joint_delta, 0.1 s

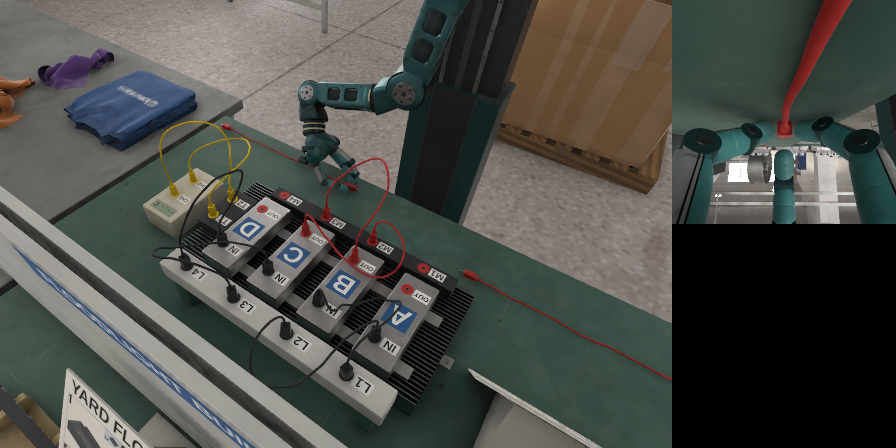R joints 82 4 72 38 -98 141, 184 -144 20, -1 78 -63, -87 30 39, 23, tips 0 -19 152, 17 10 152, -17 10 152. Torso joints 811. Base. Camera 902 279 769, -57 -36 -74, -56 83 3

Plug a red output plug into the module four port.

R498496495496511497498t500501500i498499500m502499500 B500500500
